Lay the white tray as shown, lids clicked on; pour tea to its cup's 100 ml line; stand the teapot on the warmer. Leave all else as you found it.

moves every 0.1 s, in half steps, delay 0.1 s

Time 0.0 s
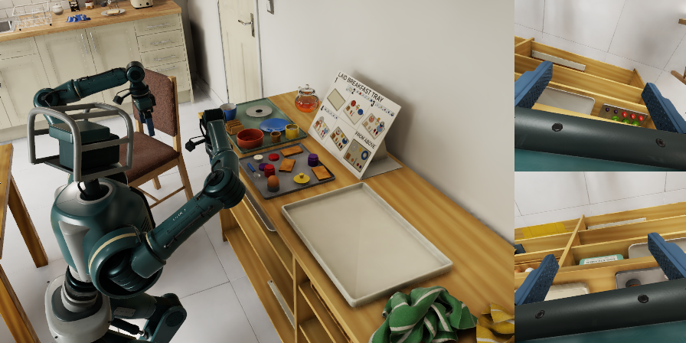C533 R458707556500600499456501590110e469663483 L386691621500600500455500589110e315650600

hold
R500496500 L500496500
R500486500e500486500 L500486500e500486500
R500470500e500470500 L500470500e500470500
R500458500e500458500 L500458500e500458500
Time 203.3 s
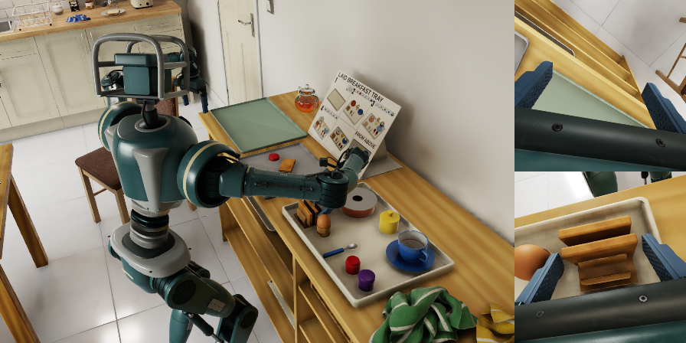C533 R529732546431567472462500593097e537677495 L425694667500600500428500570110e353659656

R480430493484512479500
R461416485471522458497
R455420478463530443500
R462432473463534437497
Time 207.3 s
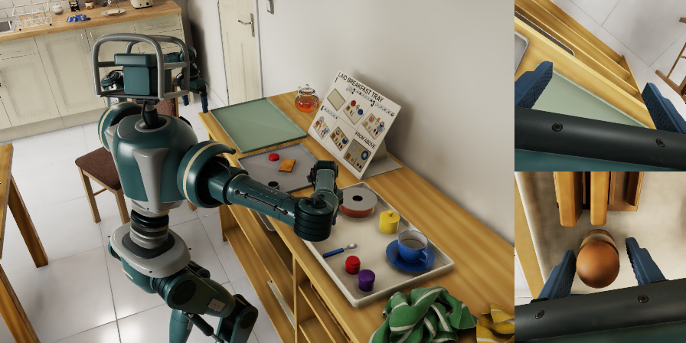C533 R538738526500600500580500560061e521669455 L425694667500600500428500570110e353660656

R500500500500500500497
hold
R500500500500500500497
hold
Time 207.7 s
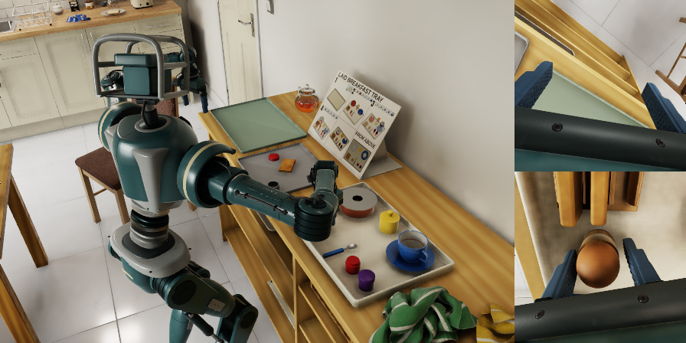C533 R538738526500600500580500560055e521669455 L425694667500600500428500570110e353660656

R500500500500500500497
hold
R500500500500500500497
hold
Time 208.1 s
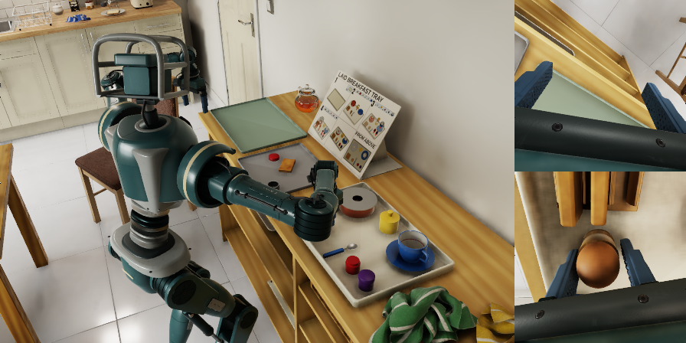C533 R537738526500600500580500560049e521669455 L425694667500600500428500570110e353660656

R500500500500500500497
hold
R500500500500500500497
hold
hold
R500500500500500500496
R500500500500500500508
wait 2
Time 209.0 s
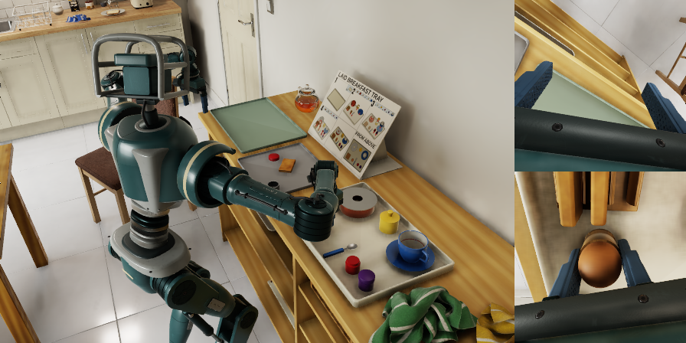C533 R537738526500600500580500560043e521669455 L425694667500600500428500570110e353660656

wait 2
R503490489
R506482476
R509484463
R511496456
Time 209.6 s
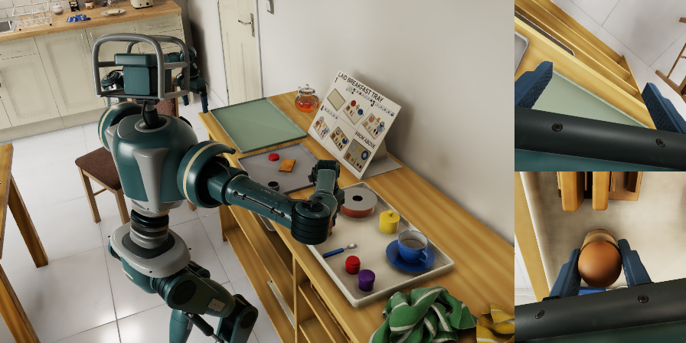C533 R538736523500600500580500560043e520669453 L425694667500600500428500570110e353660656

R510510465
R506518482
R500512494
hold
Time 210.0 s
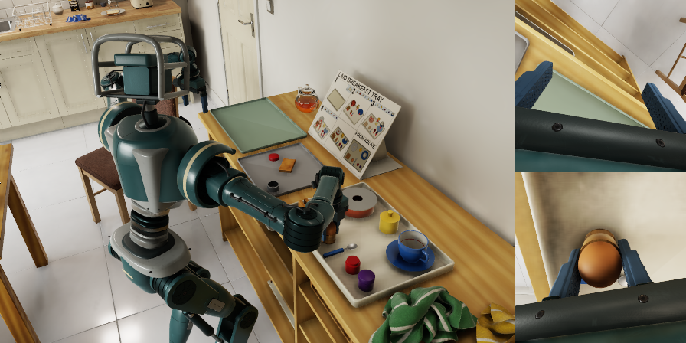C533 R540738517499600500580501560043e515670448 L425694667500600500428500570110e353660656

R500500500
hold
R500500500500500500516
hold
R500500500
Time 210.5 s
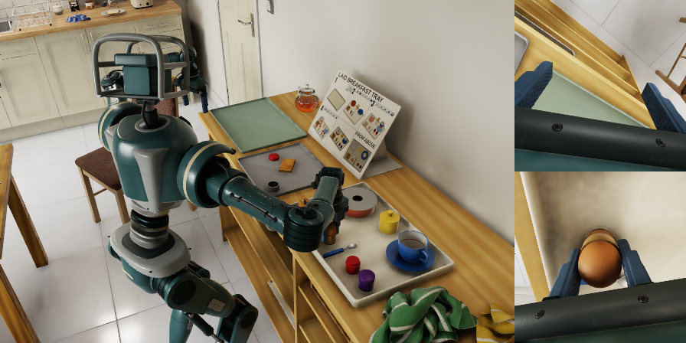C533 R540738517499600500580500560043e515670448 L425694667500600500428500570110e353660656

hold
hold
hold
R500476500
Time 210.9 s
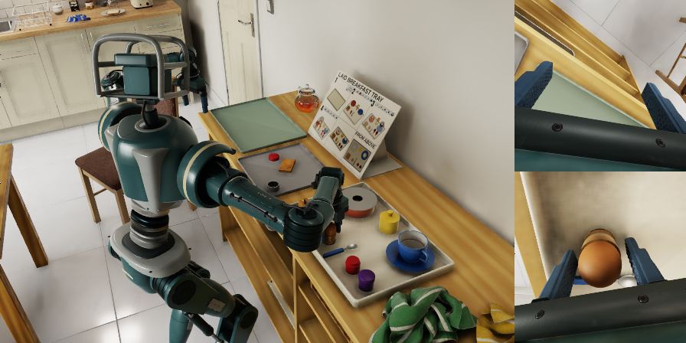C533 R540738517500600500580500560059e515670448 L425694667500600500428500570110e353660656

R500450500
R500428500
R498422507500498498540
R488442549498490490540
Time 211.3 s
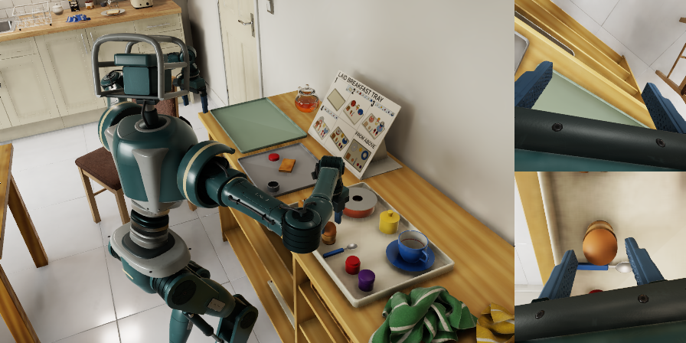C533 R540729517500600500580500560059e514669447 L425694667500600500428500570110e353660656

R475472595494482483540
R467490622490480478500e584464611 Le500502500
R466494626490480478500
R467494622490480478500
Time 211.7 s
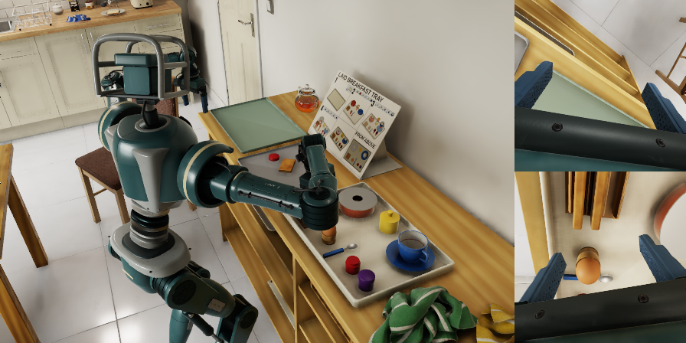C533 R535721534511599497573495568090e526665461 L425694667500600500428500570110e353660656

R465500622491480480500
R468502624491480480500e533470663
R468504624489480480500
R465504622487482481500
